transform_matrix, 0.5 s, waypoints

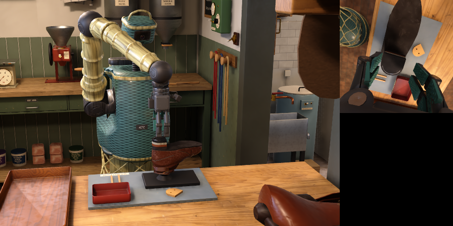R 761 -11 1094, 0 0 -100, 100 -5 0, 71. Camera 2426 -343 1629, -94 21 -26, 22 98 0
matrix: 0.046 0.999 0.001 0.761 0.999 -0.046 -0.004 -0.011 -0.004 0.002 -1.000 1.094; gripper: 0.071

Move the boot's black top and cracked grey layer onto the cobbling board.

matrix: 0.044 0.999 0.002 0.753 0.999 -0.044 -0.004 -0.012 -0.004 0.002 -1.000 1.074
